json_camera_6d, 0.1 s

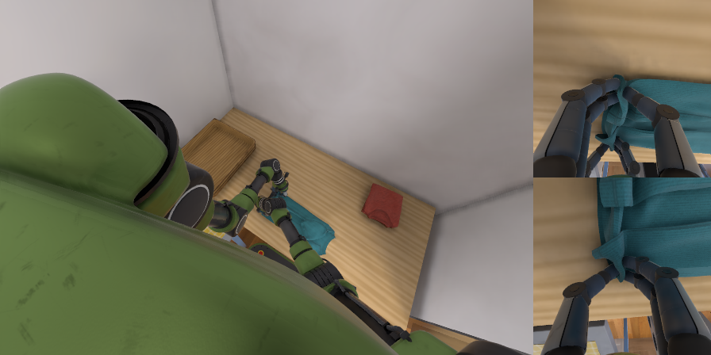R -15 183 997, 2 43 90, 80 53 -27, 1, tips 0 -12 146, 12 8 146, -12 6 147. L 69 93 1044, -2 48 88, 81 53 -27, 1, tips 0 8 144, 12 -11 145, -12 -9 147. Base. Camera 991, 0 -45 -89
{"right": {"position": [-0.015, 0.183, 0.997], "rotation": [0.593, -0.733, 0.332, 0.805, 0.529, -0.271], "gripper": 0.001, "thumb": [0.000, -0.012, 0.146], "index": [0.012, 0.008, 0.146], "middle": [-0.012, 0.006, 0.147]}, "left": {"position": [0.069, 0.093, 1.044], "rotation": [0.591, -0.701, 0.399, 0.806, 0.527, -0.269], "gripper": 0.001, "thumb": [0.000, 0.008, 0.144], "index": [0.012, -0.011, 0.145], "middle": [-0.012, -0.009, 0.147]}, "base": [0.000, 0.000, 0.000]}

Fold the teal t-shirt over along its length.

{"right": {"position": [-0.014, 0.184, 0.995], "rotation": [0.593, -0.733, 0.333, 0.805, 0.528, -0.271], "gripper": 0.000, "thumb": [0.000, 0.012, 0.133], "index": [0.012, -0.009, 0.138], "middle": [-0.012, -0.014, 0.137]}, "left": {"position": [0.069, 0.093, 1.042], "rotation": [0.591, -0.701, 0.400, 0.807, 0.526, -0.269], "gripper": 0.000, "thumb": [0.000, -0.013, 0.133], "index": [0.012, 0.003, 0.139], "middle": [-0.012, 0.010, 0.137]}, "base": [0.000, 0.000, 0.000]}
